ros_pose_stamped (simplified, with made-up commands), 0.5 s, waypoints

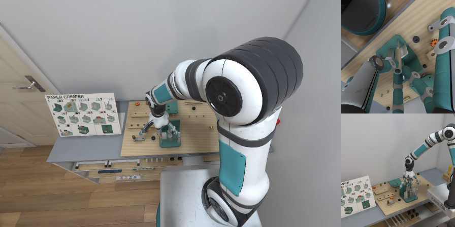R 409 224 229, 0 0 -100, 100 -7 0, 10, tips 0 -12 146, 100 -32 140, 7 10 146, -8 11 146, -89 -29 145. Base. Camera 15 185 905, 59 -3 -81, -5 -100 0
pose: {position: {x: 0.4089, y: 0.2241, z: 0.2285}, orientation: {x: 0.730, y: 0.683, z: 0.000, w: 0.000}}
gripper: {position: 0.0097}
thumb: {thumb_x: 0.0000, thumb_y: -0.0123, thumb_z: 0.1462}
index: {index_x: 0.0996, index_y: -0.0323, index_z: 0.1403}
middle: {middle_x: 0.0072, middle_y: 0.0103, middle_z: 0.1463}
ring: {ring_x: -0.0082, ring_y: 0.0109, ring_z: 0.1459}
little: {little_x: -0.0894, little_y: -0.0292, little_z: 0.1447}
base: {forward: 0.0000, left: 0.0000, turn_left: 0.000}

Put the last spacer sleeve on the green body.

pose: {position: {x: 0.4084, y: 0.2246, z: 0.1754}, orientation: {x: 0.730, y: 0.683, z: 0.000, w: 0.000}}
gripper: {position: 0.0000}
thumb: {thumb_x: 0.0000, thumb_y: 0.0017, thumb_z: 0.1371}
index: {index_x: 0.1002, index_y: -0.0325, index_z: 0.1400}
middle: {middle_x: 0.0002, middle_y: 0.0003, middle_z: 0.1393}
ring: {ring_x: -0.0002, ring_y: 0.0019, ring_z: 0.1389}
little: {little_x: -0.0894, little_y: -0.0289, little_z: 0.1450}
base: {forward: 0.0001, left: 0.0000, turn_left: 0.000}
